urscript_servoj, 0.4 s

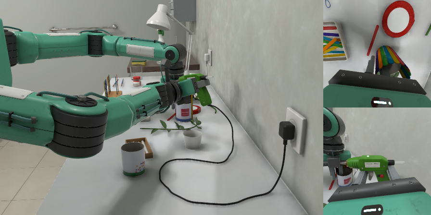R joints 77 4 -92 76 159 26 79, 735 241 182, 68 73 -3, 69 -63 37, 55. L joints 84 54 -89 82 87 -85 -73, 661 404 58, 0 0 -100, 98 -21 0, 15. Torso joints 516. Base. Camera 636 -801 438, -3 95 -30, 100 2 -4
servoj([1.3406, 0.0682, -1.6059, 1.3189, 2.7675, 0.4510, 1.3814]) # right
rq_move(127) # right
servoj([1.4674, 0.9374, -1.5565, 1.4347, 1.5115, -1.4878, -1.2789]) # left
rq_move(220) # left
set_torso([0.516])
set_base([0.000, 0.000, 0.0000])

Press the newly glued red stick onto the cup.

servoj([1.4655, 0.9394, -1.5550, 1.4330, 1.5129, -1.4873, -1.3046]) # left
rq_move(239) # left
set_base([0.000, 0.000, -0.0001])
